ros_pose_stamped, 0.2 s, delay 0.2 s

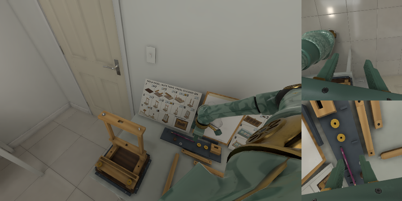R 264 -493 121, -1 0 -100, -42 91 0, 32. L 354 401 369, -1 0 -100, 98 18 -1, 54. Base. Head -35 42. Camera 98 -48 766, 61 -43 -67, -57 -82 0
right_pose: {position: {x: 0.2642, y: -0.4931, z: 0.1211}, orientation: {x: 0.217, y: -0.976, z: -0.001, w: 0.003}}
right_gripper: {position: 0.0320}
left_pose: {position: {x: 0.3541, y: 0.4013, z: 0.3685}, orientation: {x: -0.641, y: -0.768, z: 0.004, w: 0.003}}
left_gripper: {position: 0.0542}
base: {forward: 0.0000, left: 0.0000, turn_left: 0.000}
head: {pan: -0.610, tilt: 0.733}

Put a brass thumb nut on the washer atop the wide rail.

right_pose: {position: {x: 0.2394, y: -0.5293, z: 0.0611}, orientation: {x: 0.257, y: -0.967, z: 0.001, w: 0.001}}
right_gripper: {position: 0.0350}
left_pose: {position: {x: 0.3540, y: 0.4014, z: 0.3684}, orientation: {x: -0.641, y: -0.768, z: 0.003, w: 0.003}}
base: {forward: 0.0000, left: -0.0001, turn_left: 0.000}
head: {pan: -0.609, tilt: 0.733}
